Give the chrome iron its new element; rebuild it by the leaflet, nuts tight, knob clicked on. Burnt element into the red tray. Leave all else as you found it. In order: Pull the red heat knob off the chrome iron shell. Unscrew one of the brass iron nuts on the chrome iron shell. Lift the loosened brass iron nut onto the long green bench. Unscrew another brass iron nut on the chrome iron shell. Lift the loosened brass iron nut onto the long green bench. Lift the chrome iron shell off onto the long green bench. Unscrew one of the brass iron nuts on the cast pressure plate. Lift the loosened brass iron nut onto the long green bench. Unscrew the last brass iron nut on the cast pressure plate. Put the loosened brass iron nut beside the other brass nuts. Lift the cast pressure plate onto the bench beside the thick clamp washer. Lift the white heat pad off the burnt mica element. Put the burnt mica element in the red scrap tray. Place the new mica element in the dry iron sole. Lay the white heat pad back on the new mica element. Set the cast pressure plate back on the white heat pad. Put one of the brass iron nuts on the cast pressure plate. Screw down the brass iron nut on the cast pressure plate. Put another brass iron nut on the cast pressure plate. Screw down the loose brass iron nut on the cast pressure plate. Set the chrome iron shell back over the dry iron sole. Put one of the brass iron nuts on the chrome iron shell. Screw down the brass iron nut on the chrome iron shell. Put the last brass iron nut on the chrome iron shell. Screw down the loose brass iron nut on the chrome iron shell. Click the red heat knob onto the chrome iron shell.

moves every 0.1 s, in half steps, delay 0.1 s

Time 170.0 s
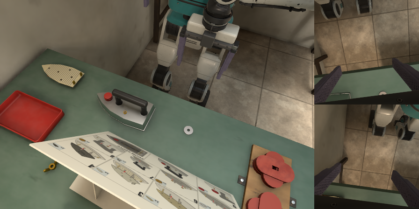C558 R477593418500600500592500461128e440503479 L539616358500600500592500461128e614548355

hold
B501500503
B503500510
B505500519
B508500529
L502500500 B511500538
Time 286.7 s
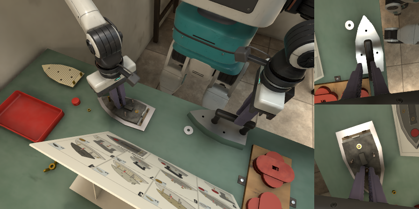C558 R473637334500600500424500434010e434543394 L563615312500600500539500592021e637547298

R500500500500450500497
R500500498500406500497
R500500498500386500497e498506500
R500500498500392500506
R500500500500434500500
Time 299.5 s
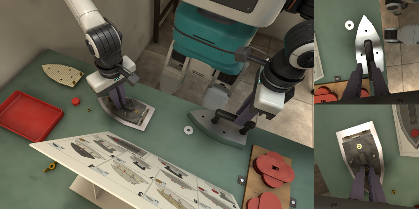C558 R473636334500600500426500433009e434543394 L563615312500600500539500592021e637547298

R498500498498388500497e498502502
R500500498498392500506
R500500498500432502500
R500500500500486500500
R500500500500546500500
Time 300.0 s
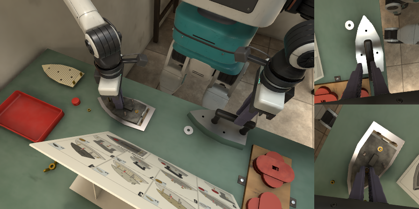C558 R472636334500600500502500400009e434544394 L563615312500600500539500592021e637547298

R500500502500592500500
R500500502500612500500e503490497
R500500502500608500492
R500500502500568500500
R502500500500524498500
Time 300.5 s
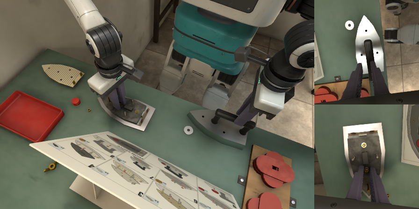C558 R472636334500600500432500427015e434543394 L563615312500600500539500592021e637547298

hold
R500500500500492500500
R500500498500450500500
R500500498500406500497
R500500498500388500497e500502500
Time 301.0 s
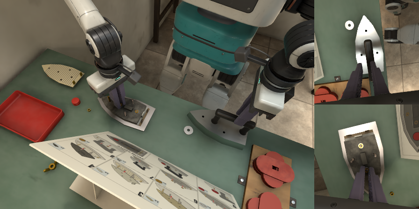C558 R472636334500600500436500423009e434543394 L563615312500600500539500592021e637547298

R500500498500392500506
R500500498500432500500
R500500500500486500500
R500500500500546500500
R500500502500592500500
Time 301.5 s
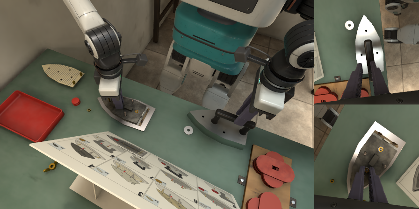C558 R472636334500600500501500400015e434545394 L563615312500600500539500592021e637547298

R500500502500612500500e502488500
R500500502500608500492
R502500502500568500500
R502500500500524500500
R500500500
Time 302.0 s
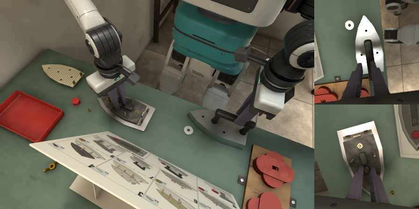C558 R473636334500600500426500433015e434543394 L563615312500600500539500592021e637547298

hold
hold
R500500500500492500500
R498500500500450500497
R498500498500406500497
